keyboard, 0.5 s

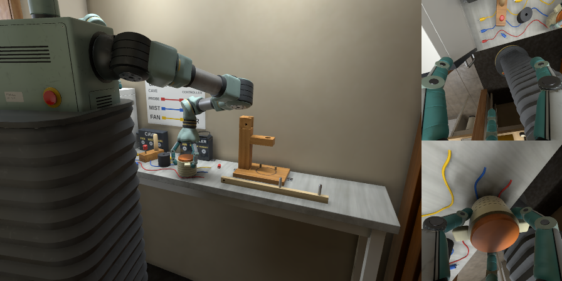R -104 397 1033, -8 98 -19, -39 -21 -90, 76, tips 0 -46 146, 41 24 146, -40 23 146. L -469 79 1129, 0 100 0, 98 0 -19, 142, tips 0 82 147, 71 -41 147, -71 -41 147. Base. Camera 1296, 0 28 96, 100 1 0

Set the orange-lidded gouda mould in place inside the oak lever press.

R> d60 r62 s21 e16 x15
